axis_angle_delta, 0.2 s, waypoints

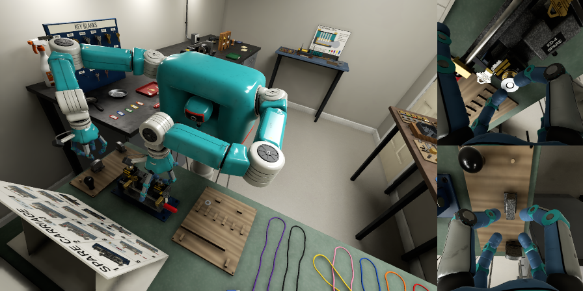R 432 -257 105, -1 0 -100, -69 -72 0, 38, tips 0 -25 123, 26 0 123, 0 26 123, -25 0 123. L 418 47 127, 1 0 -100, 1 -100 0, 17, tips 0 15 111, 87 0 115, 0 -14 111, -87 0 116. Base. Camera 750 343 661, -73 -26 -64, -43 89 14

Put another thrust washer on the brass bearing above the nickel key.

right position: 0.0 0.0 0.0; gripper: 3.8; thumb: 0.0 0.0 0.1; index: 0.0 0.0 0.0; middle: 0.0 0.0 0.0; ring: 0.0 0.0 0.0
left position: 0.0 0.0 -0.2; gripper: 1.3; thumb: 0.0 -0.1 -0.1; index: 0.0 0.0 0.0; middle: 0.0 0.3 -0.1; ring: -0.3 0.0 -0.3
base: 0.0 0.0 0.0
